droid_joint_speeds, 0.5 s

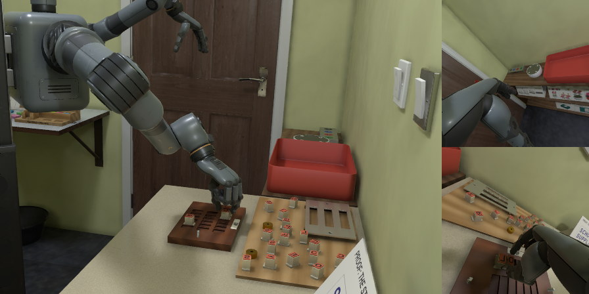R joints -13 85 -33 132 17 -81 127, 379 -420 49, 2 -2 -100, 41 -91 3, 11, tips 17 27 123, 25 66 125, 6 44 74, -13 40 66. L joints 66 60 -37 116 62 -98 60, 588 148 414, 0 0 -100, -100 0 0, 96, tips 17 13 122, 29 -106 123, 6 -107 125, -18 -107 121. Torso joints 671. Camera -250 -1318 506, 54 80 -26, 83 -55 5

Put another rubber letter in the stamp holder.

[-0.13, 0.30, 0.29, -0.07, 0.38, 0.16, 0.04, 0.84, 0.000, -0.007, 0.002, 0.000, 0.006, 0.000, 0.000, 0.000, 0.000, 0.000, 0.000, 0.000, 0.00, 0.00, 0.00, 0.00, 0.00, 0.00, 0.00, 0.00, 0.000, 0.000, 0.000, 0.000, 0.000, 0.000, 0.000, 0.000, 0.000, 0.000, 0.000, 0.000, 0.001]
